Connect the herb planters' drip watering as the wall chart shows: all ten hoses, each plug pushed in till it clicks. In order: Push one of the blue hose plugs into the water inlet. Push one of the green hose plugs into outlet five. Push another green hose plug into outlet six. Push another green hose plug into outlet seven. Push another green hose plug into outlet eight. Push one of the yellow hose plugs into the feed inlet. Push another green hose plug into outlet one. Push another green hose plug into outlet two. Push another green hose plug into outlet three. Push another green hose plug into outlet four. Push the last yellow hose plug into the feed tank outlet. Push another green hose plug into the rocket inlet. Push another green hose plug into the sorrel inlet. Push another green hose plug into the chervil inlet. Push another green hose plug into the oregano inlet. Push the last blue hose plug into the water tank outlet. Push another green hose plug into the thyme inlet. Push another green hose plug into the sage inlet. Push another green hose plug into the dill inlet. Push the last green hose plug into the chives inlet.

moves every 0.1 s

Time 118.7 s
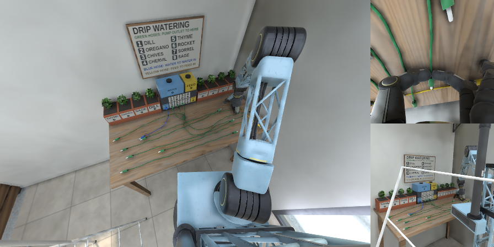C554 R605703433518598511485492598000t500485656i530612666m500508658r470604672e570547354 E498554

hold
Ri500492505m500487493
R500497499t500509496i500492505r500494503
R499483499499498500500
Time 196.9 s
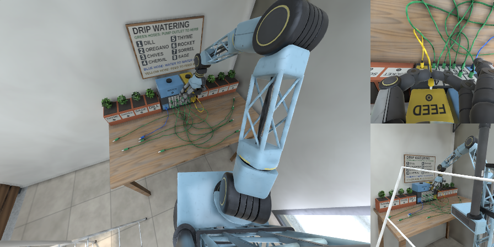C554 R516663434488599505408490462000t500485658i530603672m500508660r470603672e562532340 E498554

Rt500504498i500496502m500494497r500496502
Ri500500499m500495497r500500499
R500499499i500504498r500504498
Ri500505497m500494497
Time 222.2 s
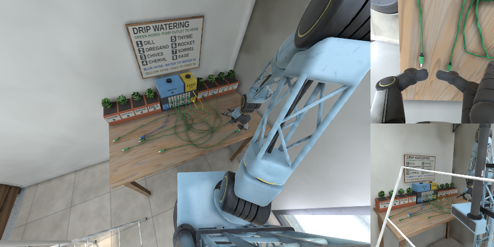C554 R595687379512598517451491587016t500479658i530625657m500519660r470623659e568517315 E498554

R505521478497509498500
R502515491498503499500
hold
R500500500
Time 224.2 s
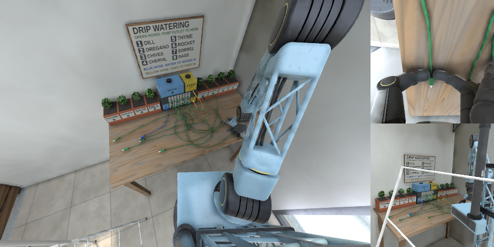C554 R595703374514598514456494589005t500483656i530623658m500511659r470621660e565526332 E498554

R500503500t500507497i500493506m500488492r500494505
Rt500508497i500492506m500488493r500492506
Ri500492506m500489495r500494504
Ri500492506r500496503
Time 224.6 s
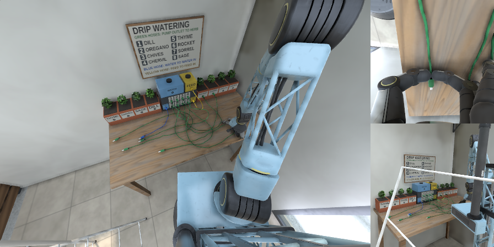C554 R595703374514598515456493589000t500485655i530617663m500508657r470611668e566526332 E498554

Rt500507498i500492506r500497502
Rt500508498i500492505m500488494
Ri500492505r500498501
Ri500492505r500497502
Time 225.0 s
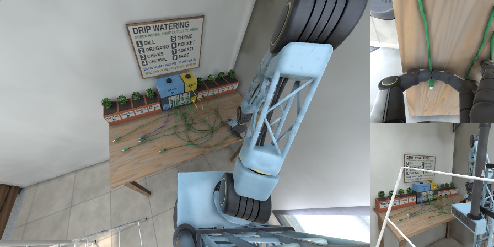C554 R595703374514598515456492589000t500485656i530614665m500508658r470608670e566526331 E498554

Rt500508497i500492505r500496502
Rt500507497m500489494r500496502
R501495502499499499500t500505499i500492505m500492497r500499501
R502482504499498499500t500502500i500492505m500496499r500499500
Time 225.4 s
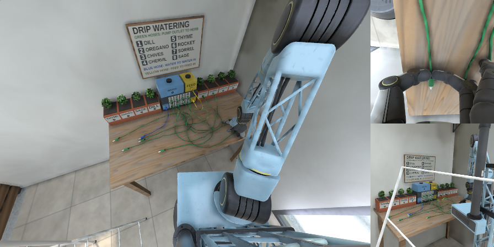C554 R595702374514598515455492589000t500485657i530609668m500509659r470606671e566525330 E498554

R506468513498493499500i500495503r500503498
R512459525498486499500t500503499i500501500r500507495e509483470
R518462539497479499500r500503498e515491480
R520472549497476500500r500501499e525501494
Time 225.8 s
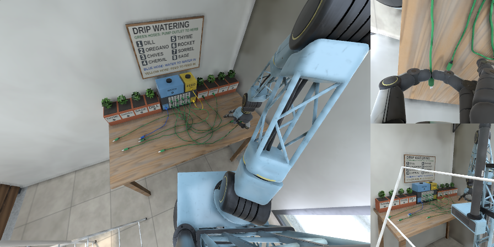C554 R600687386512598515437496577001t500485658i530609669m500509660r470610669e570519320 E498554

R523481555497474500500i500501499r500500499
R523489558497472499500i500502499r500502498
R521495558498471499500i500503498r500503498e532522520
R519499558498471499500i500503498r500503498
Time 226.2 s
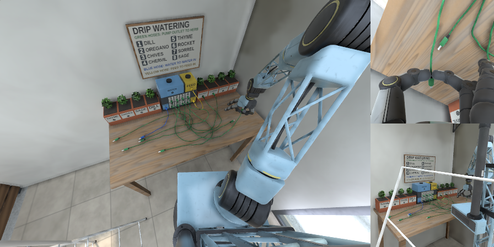C554 R609683409507599514411500546001t500485658i530611668m500509660r470611667e583526325 E498554

R519502557498472498500i500502498r500503498
R517505557499472497500
R515507559499472497500
R513508560499471497500
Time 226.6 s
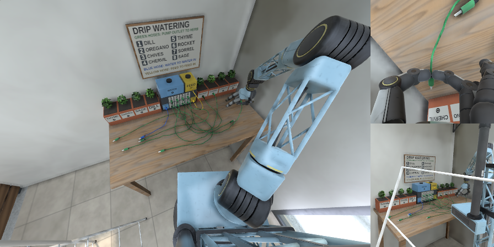C554 R616685433505599512400504507001t500485658i530613666m500509660r470613666e595539336 E498554

R511510562500472497500
R508512564500474497500
R505513563500477497500
R501514561501480498500
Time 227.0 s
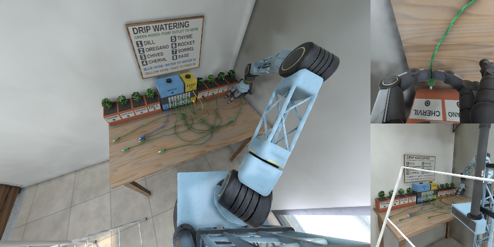C554 R619690459503599511405507471001t500485658i530613666m500509660r470613666e603559350 E498554

R498513552502486498500
R496509536
R495505520
R497501508i500501500
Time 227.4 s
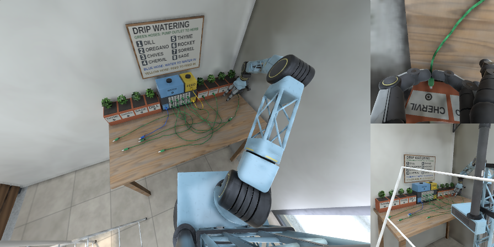C554 R618693472504599512408508463001t500485658i530613666m500509660r470613666e602573360 E498554

R499500502501500500500
R500500500i500498501r500499501
Ri500496503r500496503
R500499501i500496503r500495503
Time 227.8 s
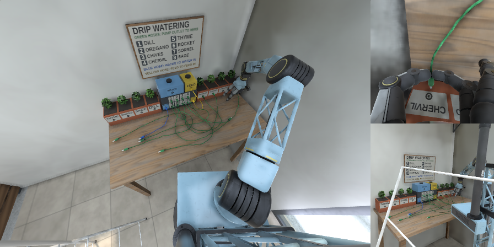C554 R618694473503599513408508462001t500485658i530612667m500509660r470611667e602574360 E498554

R499498503501501500500i500496503r500495503
R499497504502501501500
R499496504503501501500
R499496504
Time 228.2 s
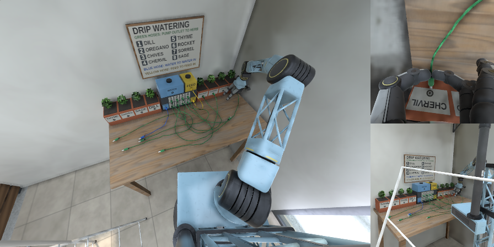C554 R617692474503599516407508464001t500485658i530608670m500509660r470608669e602573360 E498554

R498496505502501501500
R498497505502501501500
R500498505
R498499505
